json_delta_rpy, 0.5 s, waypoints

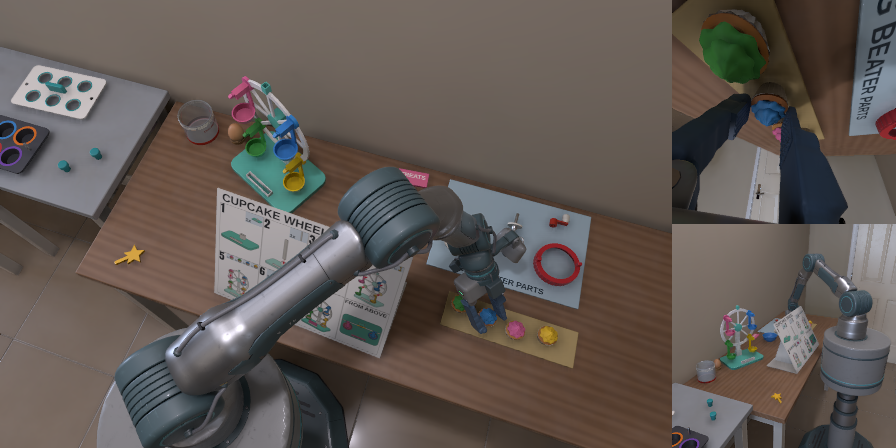R 447 -479 40, -25 -52 -82, 81 -57 12, 42. Base. Camera 41 -287 1161, 39 19 -90, 37 -93 -3

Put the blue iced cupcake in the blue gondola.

{"arm": {"position": {"x": 0.2, "y": -0.3, "z": -0.6}, "grip": 0.43}, "base": {"forward": 0.1, "left": 0.1, "turn_left": 0.0}}
